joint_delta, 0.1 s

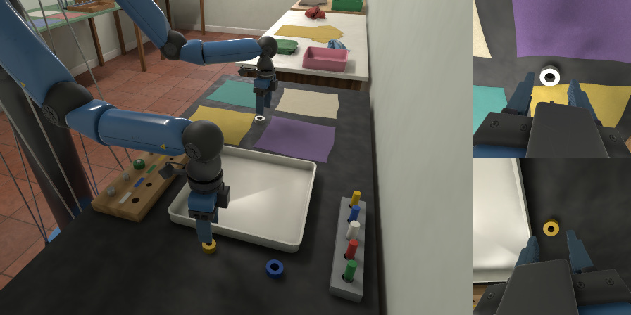R joints 6 34 62 0 -96 -14, 628 -274 75, 0 0 -100, 13 -99 0, 47. L joints 15 30 66 0 -97 -25, 595 356 66, 0 0 -100, -17 -98 0, 56. Torso joints 721. Base. Camera 829 -702 594, -25 78 -58, 95 31 0

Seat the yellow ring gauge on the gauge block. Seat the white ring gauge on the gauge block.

R500500493500507425500 L502495499500506498500 B500500500
